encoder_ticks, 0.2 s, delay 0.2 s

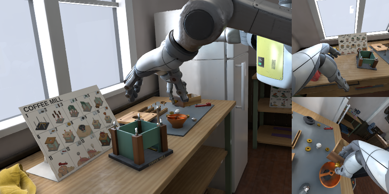R joints 77 59 -90 98 -77 102 24, 463 -266 144, 0 0 -100, -87 -50 0, 30, tips 15 28 134, 26 74 135, 7 74 135, -11 46 60. L joints 22 80 0 105 110 -67 12, 583 419 342, -9 -51 -86, -94 33 -10, 104, tips 9 10 133, 25 -112 135, 6 -113 135, -11 -113 131. Torso joints 752. Base. Camera 612 1021 473, 1 -97 -23, -100 1 -8
2919,2714,1028,3168,1177,3213,2324,30,15,28,134,26,74,135,7,74,135,-11,46,60,2302,2953,2052,3242,3303,1284,2188,104,9,10,133,25,-112,135,6,-113,135,-11,-113,131,752,0,0,2048

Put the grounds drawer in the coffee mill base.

3077,2542,923,3167,1198,3189,2238,15,18,63,121,24,56,130,6,56,128,-11,46,60,2305,2956,2054,3241,3306,1281,2191,104,9,10,133,25,-112,135,7,-113,135,-11,-113,131,747,0,0,2048
